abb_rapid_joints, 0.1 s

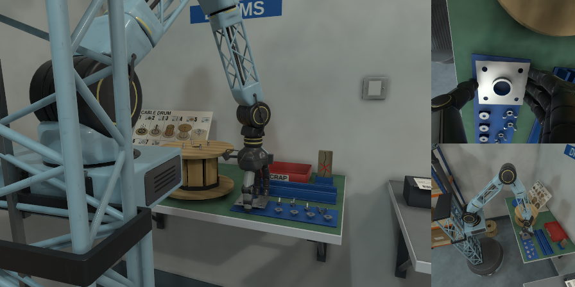R joints 9 42 -13 120 28 19 -43, 581 -187 850, 2 0 -100, 100 -4 2, 95, tips 0 -62 177, 30 56 178, 0 56 178, -30 56 178. Torso joints 565. Base. Camera -392 -371 1231, 93 30 -20, 30 -95 -1
MoveAbsJ [8.8,42.3,-13.0,120.3,28.1,19.0,-42.6], vmax, fine, tool0;
g_MoveTo 94.7;
Set_thumb [0.0,-62.0,176.8];
Set_index [30.3,56.0,178.5];
Set_middle [0.0,55.9,178.1];
Set_ring [-30.3,56.0,178.4];
Set_torso [565.4];
Set_base [0.0,0.0,0.0];

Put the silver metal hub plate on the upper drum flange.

MoveAbsJ [8.1,40.7,-14.0,120.7,27.5,20.3,-42.0], vmax, fine, tool0;
g_MoveTo 79.7;
Set_thumb [0.0,-36.0,174.8];
Set_index [30.3,40.0,177.5];
Set_middle [0.0,37.9,177.1];
Set_ring [-30.3,40.0,177.4];
Set_base [-0.1,0.0,0.0];
